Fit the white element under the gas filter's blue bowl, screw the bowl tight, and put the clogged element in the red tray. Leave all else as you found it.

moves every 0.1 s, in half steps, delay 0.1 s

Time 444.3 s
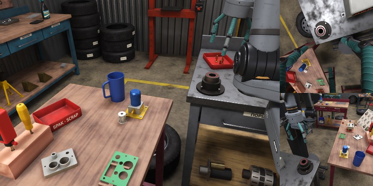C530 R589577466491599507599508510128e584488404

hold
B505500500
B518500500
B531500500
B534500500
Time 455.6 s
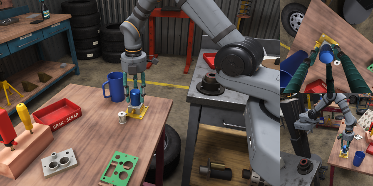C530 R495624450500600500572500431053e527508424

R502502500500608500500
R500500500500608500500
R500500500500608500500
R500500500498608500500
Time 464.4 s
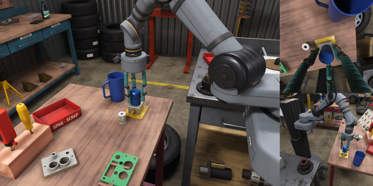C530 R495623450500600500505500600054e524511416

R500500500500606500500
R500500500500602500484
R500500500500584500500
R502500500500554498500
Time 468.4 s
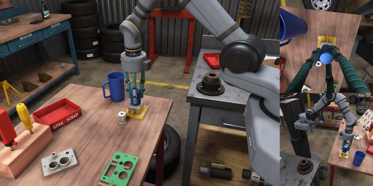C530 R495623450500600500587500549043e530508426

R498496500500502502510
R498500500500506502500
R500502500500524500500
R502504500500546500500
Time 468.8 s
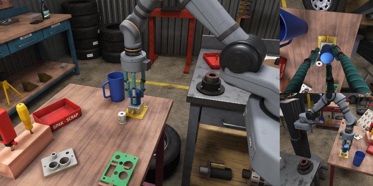C530 R495623450500600500591500542054e529508426

R502502500500572500500
R502500500500596500500
R500498498500606500500
R500500498498606500500
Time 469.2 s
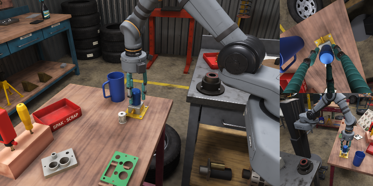C530 R495623450500600500597500476054e529508425

R500502500498606500500
R500500500500608500500
R500500500500606498500
R502500500500606498500
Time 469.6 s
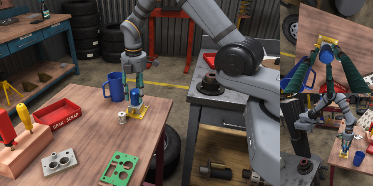C530 R495623450500600500549500413054e527508424

R500500500500608500500
R500500500500608500500
R500500500500606500500
R500500500500606500500
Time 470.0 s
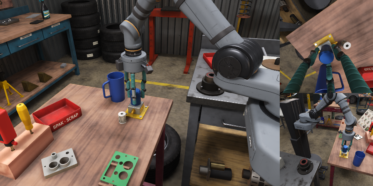C530 R495623450500600500479500402054e526508423

R500500500500608500500
R500500500500608500500
R500500500500606500500
R500500500500606500500
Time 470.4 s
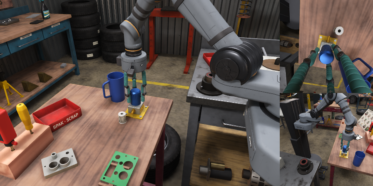C530 R495623450500600500410500457054e525508421

R500500500500608500500e495506482
R500500500500608500500
R500500498500606498500
R500500500500606498500
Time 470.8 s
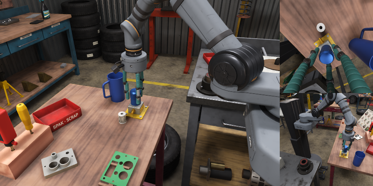C530 R495623450500600499407500537054e525510418

R500500502502606500500
R500498502502606500500
R500498500500608500500
R500500500500608500500
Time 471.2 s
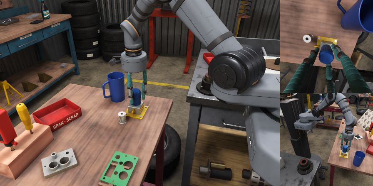C530 R495623450500600500464500593054e524511416

R500502500500606500500
R500500498500606500500
R500500500500606500500
R500500500500604500484
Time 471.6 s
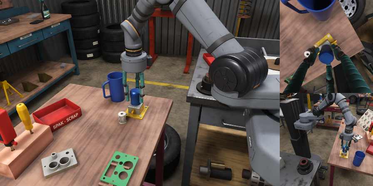C530 R495623450500600500543500590054e524512414

R500500500500584500500
R500500500500554498500
R500500500500508498500
R500500500500464500500
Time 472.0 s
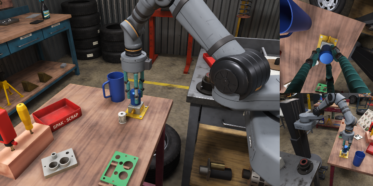C530 R495623450500600500575500566044e524513414

R502500500500428500500
R502500500500404500493
R500500500500394500500
R500500500500392500500
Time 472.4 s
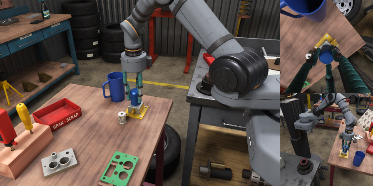C530 R495623450500600500518500598043e524512415

R500500500500392500500
R500500500500392500500
R500500500500394500500
R500500500500394500500
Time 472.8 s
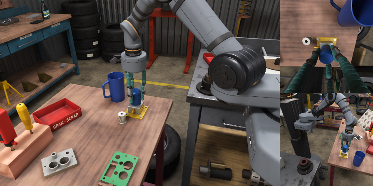C530 R495623450500600500441500580043e524510417

R500500500500392500500
R500500500500392500500
R500500500500392500500
R500500500500394500500
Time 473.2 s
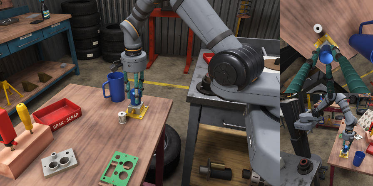C530 R495623450500600500401500511043e525509419

R500500500500394500500
R500500500500392500500
R500500500500392502500
R500500500500394502500
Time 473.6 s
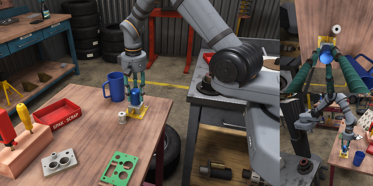C530 R495623450500600500425500434043e525508421

R500500500500394500500
R500500500500392500500
R498500500500394502500
R498500500500394502500
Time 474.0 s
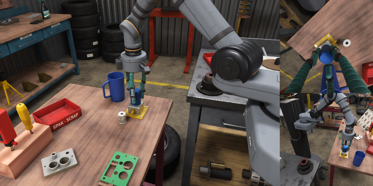C530 R495623450500600500496500400043e526508422

R498500500500392502500
R498500500500392502500
R498500500500394502500
R498500500500392502500
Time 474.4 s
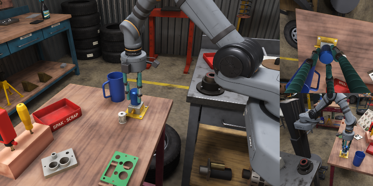C530 R495623450500600500563500422043e527508424

R498500500500392502500
R498498500500394502500
R498498500500394502500
R498496500500396500500
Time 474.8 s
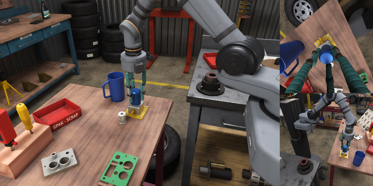C530 R495623450500600500600500503043e529508425

R498496500500416500500
R500494500500442502500
R500494500500468502500
hold
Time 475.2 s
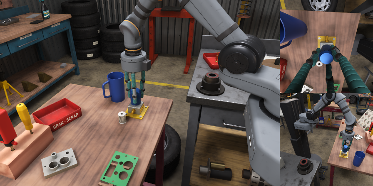C530 R495623450500600500587500548043e529508426

hold
R498498500500502500510
R498500500500506500500
R500500500500524502500
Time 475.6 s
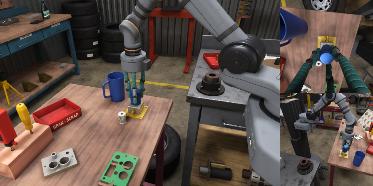C530 R495622451500600500588499547049e529508426

R502502498498544500500
R502502500498572500500
R500502500500596500500
R500500500500606500500
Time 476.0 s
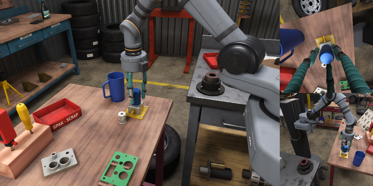C530 R495623450500600500600500497054e529508425

R500500500500608500500
R502500500500608500500
R500500498500606500500
R500500498500606500500
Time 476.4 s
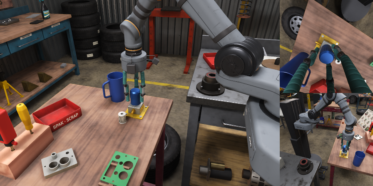C530 R495623450500600500566500425054e528507424

R500500500500606498500
R500500500498606500500
R500500500500608500500
R502500500500608500500
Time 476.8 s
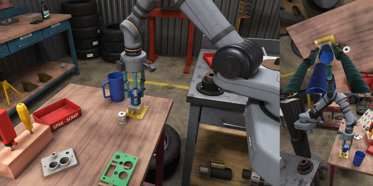C530 R495623450500600500489500401054e526508423

R500500500500606500500
R500500500500606500500
R500500500500608500500
R500500500500606500500
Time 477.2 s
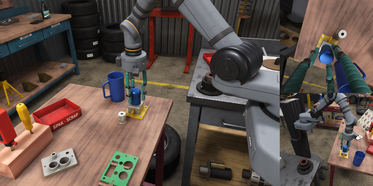C530 R495623450500600500420500440054e526508421

R500500500500606500500
R500500500500608500500
R500500500500608500500
R500500500500606500500
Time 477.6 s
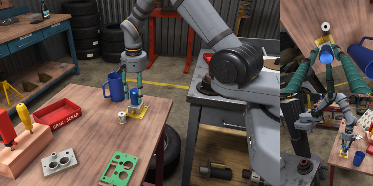C530 R495623450500600500402500518054e525509419

R500500500500606500500
R500500500500606500500
R500500500500606500500
R500500500500606498500
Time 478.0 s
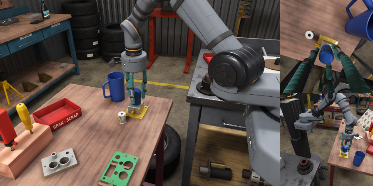C530 R495623450500600500446500584054e525510417

R500500500500608498500
R500500500500608500500
R500500500500606500500
R500500500500606500500
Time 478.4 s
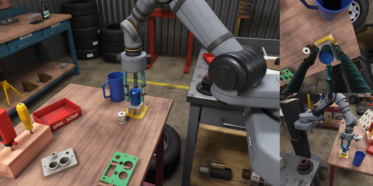C530 R495623450500600500525500597054e524512415

R500500500500602500484
R500500500500584500500
R500500500500556500500
R500500500500508500500
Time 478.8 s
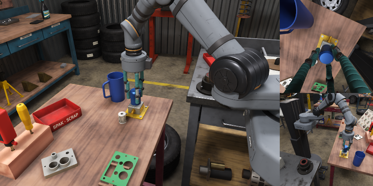C530 R495623450500600500577500564044e524513414

R500500500500464500500
R500500500500428500500
R500500500502402500493
R500500500502394500504
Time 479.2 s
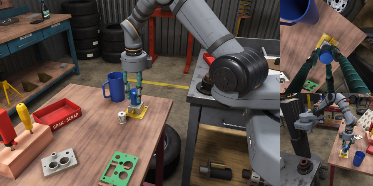C530 R495623450500600500538500593043e524512415

R500500500502394500500
R500500500502392500500
R500500500500392500500
R500500500500392500500
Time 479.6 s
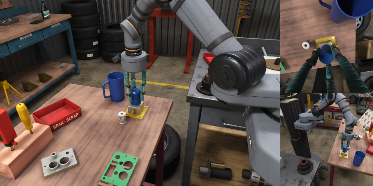C530 R495623450500600500458500591043e524510417

R500500500500392500500
R500500500500394500500
R500500500500394500500
R500500500500392500500
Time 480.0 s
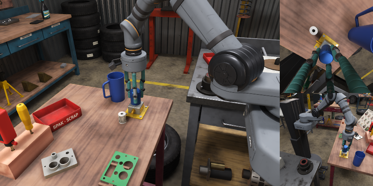C530 R495623450500600500409500541043e525509418

R500500500500392500500
R500500500500394500500
R500500500500394502500
R500500500500392502500
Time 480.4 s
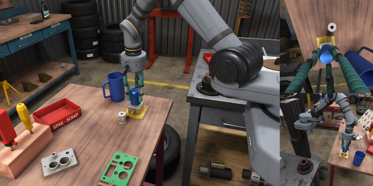C530 R495623450500600500412500452043e525508421

R500500500500392500500
R500500500500394500500
R500500500500394502500
R500500500500392502500
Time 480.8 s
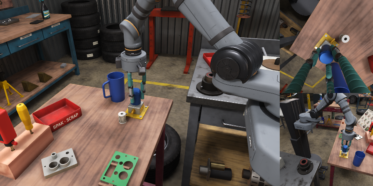C530 R495622450500600500476500403043e526507422

R500500500500392500500
R500500500500394500500
R498500500500394500500
R500500500500394500500
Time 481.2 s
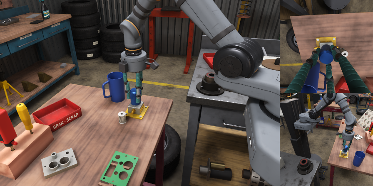C530 R495622450500600500555500416043e527507424

R500500500500394500500
R500498500500394500500
R500498500500392502500
R500496500500392502500
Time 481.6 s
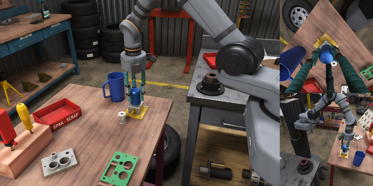C530 R495622450500600500596500473043e528507425

R500496500500398500500
R498496500500416500500
R498498500500440500500
R500498500500468500500
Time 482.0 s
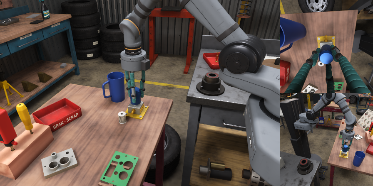C530 R495622450500600500591500541043e530507426

hold
hold
R500490500
R500476500500502500500
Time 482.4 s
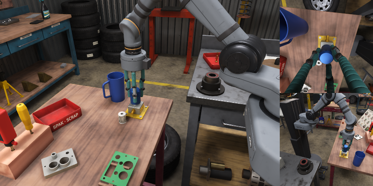C530 R495621450500600500587500549043e530507426

R500460500500508500500
R500446498500514500500
R502442494500516500500
R502446488500516500500
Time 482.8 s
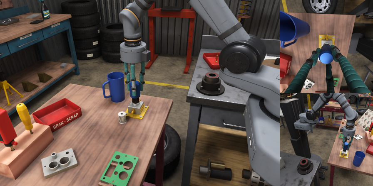C530 R495610450500600500591500541043e534502422

R501464468
R502486446500500498500
R505500424500492498500
R507504408500490500500
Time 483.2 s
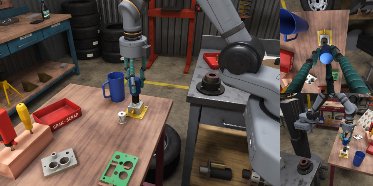C530 R496606439500600500592500540043e537497415

R507508398500488500500
R507512398498488498500
R507524408498490498500
R505538424498492500500
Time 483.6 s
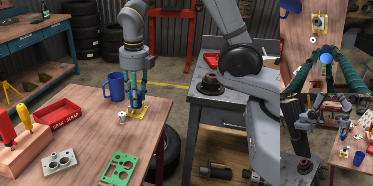C530 R497609417500600501588500547043e536493403

R504556448498494500500
R503572470498496500500
R500578488
R500576498
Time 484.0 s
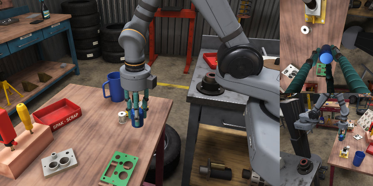C530 R498624409500600500587500550044e526499402

R500562502
R500544500
R500526500
R500516500
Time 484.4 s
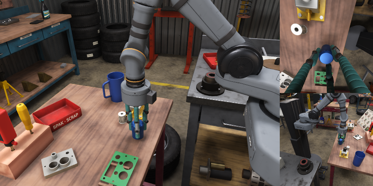C530 R497635409500600500587500550044e519506404

R502508500
hold
hold
R500502500500500500510
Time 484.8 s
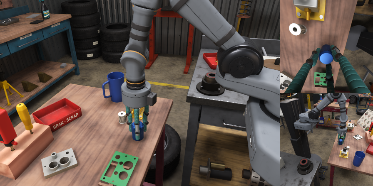C530 R497635409500600500587500550043e518506404

R500502500500500500515
hold
hold
hold
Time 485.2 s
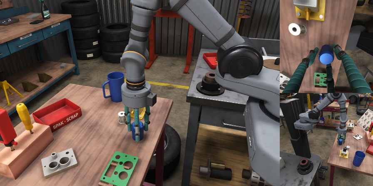C530 R498635409500600500587500550059e518507404

R500496500
R500488500
R502474500
R502450500
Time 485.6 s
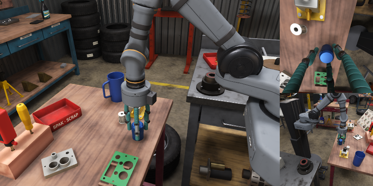C530 R498632409500600500587500550059e520504403

R500430502500500500497
R500424512500502498500
R499428526500506498500
R496448552500512500500
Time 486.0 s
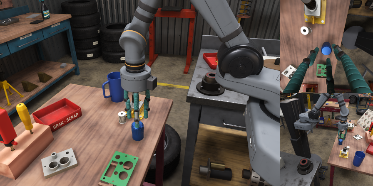C530 R497616412500600500588500548056e532496402

R494468574500516500500
R493482594500520498500
R491488604500524500500
R493490604500524500500
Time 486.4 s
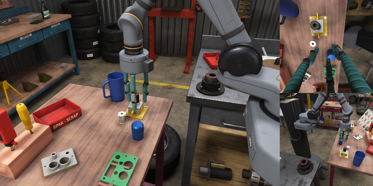C530 R496611431500600500594500535056e534497412

R495492598500522500492
R495506578502518500500
R496522556502514500500
R497542532
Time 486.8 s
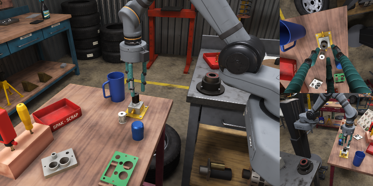C530 R495612447501600499598500522048e534501421

R498554514502502502500
R498548502
R500532498
R500514498
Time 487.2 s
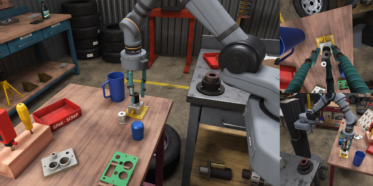C530 R495622450500600500598500520048e530508426

hold
R498500500
R498500500500500500475
hold
hold
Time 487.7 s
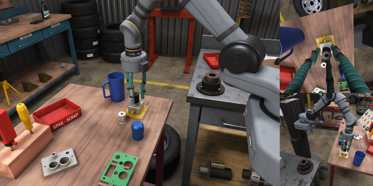C530 R495623450500600500598500520047e529508426

hold
hold
hold
hold
